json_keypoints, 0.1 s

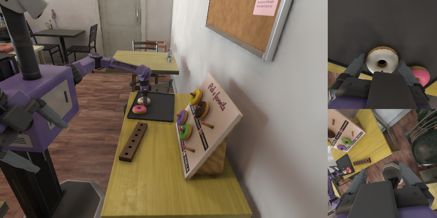R 339 -394 372, 36 32 -88, -20 -89 -40, 94. L 429 490 26, 1 0 -100, 24 -97 0, 94. Camera 594 -702 658, -2 87 -50, 100 5 5
{"right": {"points": [296.1, -431.7, 477.1, 350.9, -343.0, 394.8, 328.1, -444.8, 348.9]}, "left": {"points": [428.6, 490.4, 146.0, 443.2, 435.2, 26.0, 415.3, 545.8, 25.9]}}

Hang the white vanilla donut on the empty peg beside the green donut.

{"right": {"points": [296.0, -431.7, 477.1, 351.0, -343.1, 394.8, 328.0, -444.8, 348.8]}, "left": {"points": [428.5, 490.4, 145.9, 442.7, 436.6, 25.9, 415.5, 544.2, 25.8]}}
